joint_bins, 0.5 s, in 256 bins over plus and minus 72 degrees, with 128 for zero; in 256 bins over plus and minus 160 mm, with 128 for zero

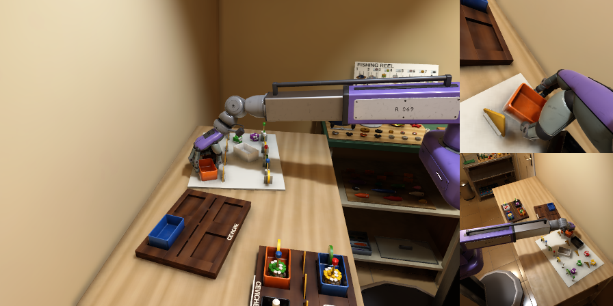R joints 4 83 208 25 -53 -44, 822 18 39, 0 0 -100, 87 49 0, 54, tips 15 12 122, 24 81 123, 6 80 123, -9 31 78, -18 32 70. Torso joints 687. Base. Camera 522 957 599, 20 -87 -46, -97 -23 1

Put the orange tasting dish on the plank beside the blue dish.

127 130 125 127 127 130 101 128 143 125 127 121 128 128 121 127 127 128 126 129 128 125 128 128 128 128
